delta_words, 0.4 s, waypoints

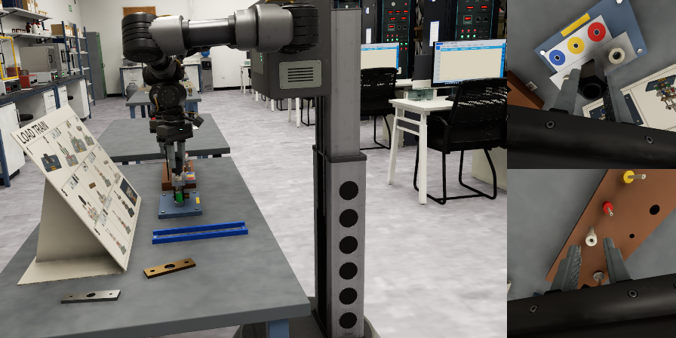R -347 368 1751, 0 100 0, 58 0 82, 30. L -253 339 1409, -2 100 0, -58 -1 -82, 30. Base. Camera 1242, -1 25 97, 100 5 0

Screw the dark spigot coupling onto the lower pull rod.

R right 0 L down 10 close 30 B500500500
